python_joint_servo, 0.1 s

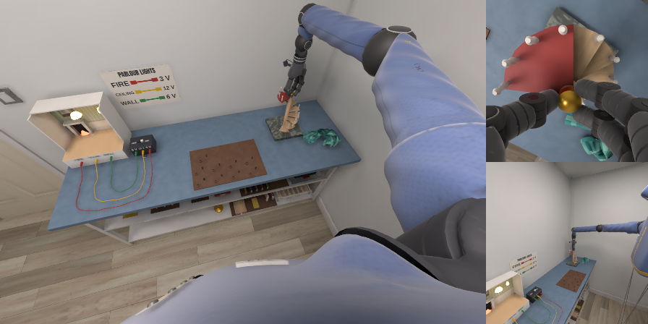R joints 85 36 -91 42 -84 0 158, 975 -526 281, 0 0 -100, 48 -88 0, 14, tips 0 -19 176, 15 17 178, -15 17 178. Torso joints 930. Base. Head -14 54. Camera 130 -27 935, 56 -14 -82, -25 -97 0
arm.servo_j([1.479, 0.624, -1.588, 0.738, -1.467, 0.000, 2.751])
arm.gripper.move(0.014)
arm.move_thumb(0.000, -0.019, 0.176)
arm.move_index(0.015, 0.017, 0.178)
arm.move_middle(-0.015, 0.017, 0.178)
torso.move(0.930)
base.move(0.000, 0.000, 0.000)
head.move(-0.251, 0.948)

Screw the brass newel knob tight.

arm.servo_j([1.478, 0.628, -1.585, 0.747, -1.462, -0.004, 2.790])
arm.gripper.move(0.000)
arm.move_thumb(0.000, -0.011, 0.173)
arm.move_index(0.015, 0.009, 0.175)
arm.move_middle(-0.015, 0.012, 0.176)
